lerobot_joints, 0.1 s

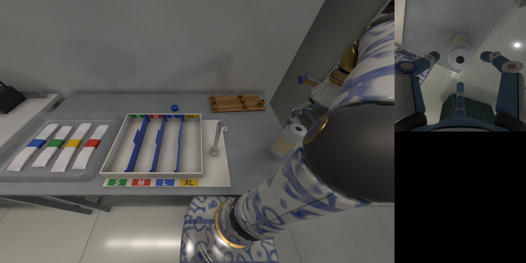R joints 29 0 -11 91 0 90 50, 332 -230 230, -1 0 -100, 0 -100 0, 87, tips 0 -52 147, 45 26 147, -45 26 146. Torso joints 463. Base. Head 0 52. Camera 16 151 569, 62 0 -78, 0 -100 0
{"j1.pos": 29.1, "j2.pos": -0.5, "j3.pos": -10.8, "j4.pos": 91.1, "j5.pos": -0.4, "j6.pos": 89.8, "j7.pos": 50.1, "grip.pos": 61, "thumb_x.pos": 0.0, "thumb_y.pos": -51.8, "thumb_z.pos": 146.8, "index_x.pos": 44.6, "index_y.pos": 25.6, "index_z.pos": 146.5, "middle_x.pos": -44.5, "middle_y.pos": 25.6, "middle_z.pos": 146.4, "t1.pos": 462.8, "forward.pos": 0.0, "left.pos": 0.0, "turn_left.pos": 0.0, "pan.pos": 0.0, "tilt.pos": 51.6}

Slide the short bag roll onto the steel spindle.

{"j1.pos": 29.0, "j2.pos": -0.6, "j3.pos": -10.8, "j4.pos": 93.2, "j5.pos": -0.4, "j6.pos": 87.8, "j7.pos": 50.1, "grip.pos": 62, "thumb_x.pos": 0.0, "thumb_y.pos": -51.3, "thumb_z.pos": 146.7, "index_x.pos": 44.1, "index_y.pos": 25.6, "index_z.pos": 146.4, "middle_x.pos": -44.8, "middle_y.pos": 25.8, "middle_z.pos": 146.4, "t1.pos": 462.7, "forward.pos": 0.0, "left.pos": -0.1, "turn_left.pos": 0.0, "pan.pos": -0.1, "tilt.pos": 51.5}
